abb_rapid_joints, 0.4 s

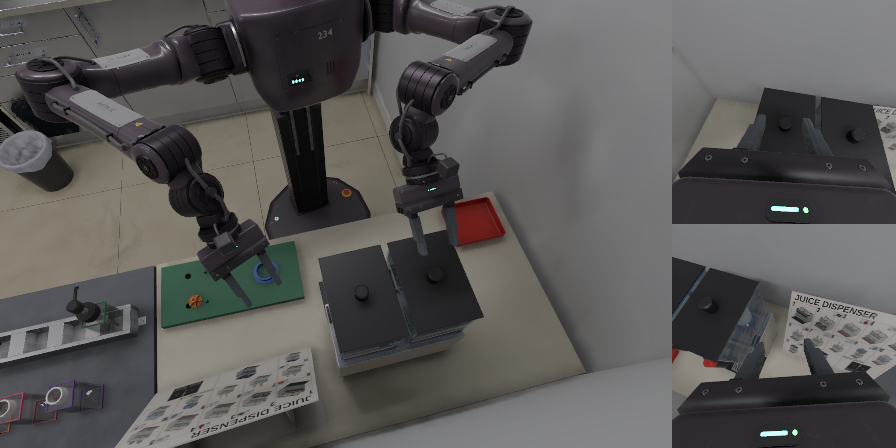R joints 135 66 -125 109 -55 1 -62, 596 -281 405, 62 17 -77, 27 -96 0, 55. L joints 101 26 -83 93 -76 -34 -34, 656 51 438, 77 -6 -63, -7 -100 0, 52. Torso joints 800. Base. Camera 856 -223 1068, -44 16 -88, 39 92 -2
T_ROB_R: MoveAbsJ [135.0,65.6,-124.6,108.7,-54.9,0.7,-61.7], vmax, fine, tool0;
T_ROB_R: g_MoveTo 55.2;
T_ROB_L: MoveAbsJ [101.4,25.7,-82.6,92.6,-76.0,-34.0,-33.6], vmax, fine, tool0;
T_ROB_L: g_MoveTo 52.0;
Set_torso [799.8];
Set_base [0.0,0.0,0.0];

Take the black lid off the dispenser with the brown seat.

T_ROB_R: MoveAbsJ [134.8,65.3,-124.6,108.5,-54.8,0.8,-61.6], vmax, fine, tool0;
T_ROB_L: MoveAbsJ [101.3,25.8,-82.6,92.4,-75.8,-34.0,-33.9], vmax, fine, tool0;
Set_base [-0.1,-0.9,0.0];
